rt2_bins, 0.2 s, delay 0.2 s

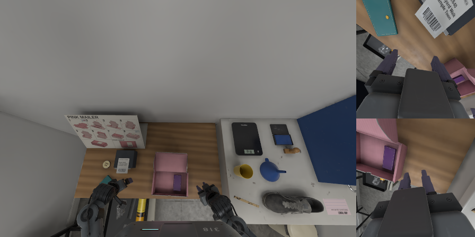R 117 -135 921, 24 21 -95, 41 -91 -10, 32. L 122 321 905, 3 1 -100, 55 -84 1, 91. Base. Head 0 69. Camera 216 0 1748, 36 0 -93, 0 -100 0

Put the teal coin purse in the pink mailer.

0 128 128 128 128 128 128 168 127 166 127 128 127 149 8 128 128 128 128 128
